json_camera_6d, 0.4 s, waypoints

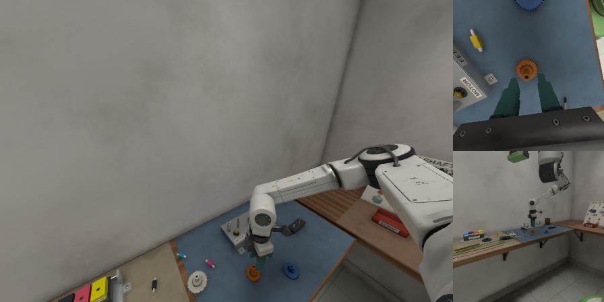R 107 386 535, 0 93 38, 29 36 -89, 33. Base. Camera 1526, 0 -93 -37
{"arm": {"position": [0.107, 0.386, 0.535], "rotation": [0.958, -0.107, 0.268, 0.288, 0.360, -0.887], "gripper": 0.033}, "base": [0.000, 0.000, 0.000]}

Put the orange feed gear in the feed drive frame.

{"arm": {"position": [0.101, 0.427, 0.557], "rotation": [0.958, -0.114, 0.265, 0.288, 0.357, -0.888], "gripper": 0.033}, "base": [0.000, 0.000, 0.000]}
